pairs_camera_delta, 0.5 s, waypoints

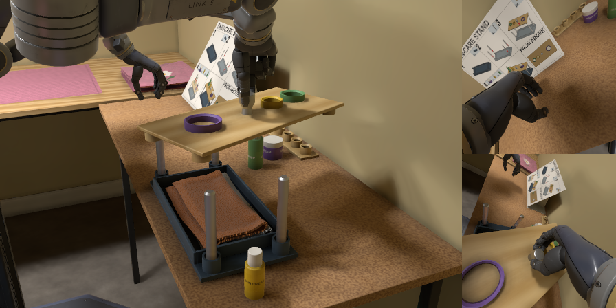R 28 -111 883, 1 91 42, 8 -41 91, 22, tips 15 27 124, 24 62 125, 6 65 126, -10 42 56, -22 42 51. L -240 -174 1380, 0 91 41, -93 15 -32, 34, tips 15 -22 125, 21 -71 125, 4 -72 125, -13 -72 122, -28 -74 109. Base. Camera 521, -1 -91 -41

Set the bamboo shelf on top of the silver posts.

R: position x=-16 y=-4 z=-5 rotation rx=-0.1 ry=-19.5 rz=-9.0 grip=-15 thumb thumb_x=+1 thumb_y=+18 thumb_z=-5 index index_x=-1 index_y=-8 index_z=-3 middle middle_x=+0 middle_y=-10 middle_z=-4 ring ring_x=+0 ring_y=+0 ring_z=+0 little little_x=+0 little_y=+0 little_z=+0 | L: position x=+0 y=+0 z=+0 grip=-1 thumb thumb_x=+0 thumb_y=+0 thumb_z=+0 index index_x=+0 index_y=+0 index_z=+1 middle middle_x=+0 middle_y=-1 middle_z=+1 ring ring_x=+0 ring_y=+0 ring_z=+0 little little_x=+0 little_y=+0 little_z=+0 | base forward=+0 left=+0 turn_left=+0.0
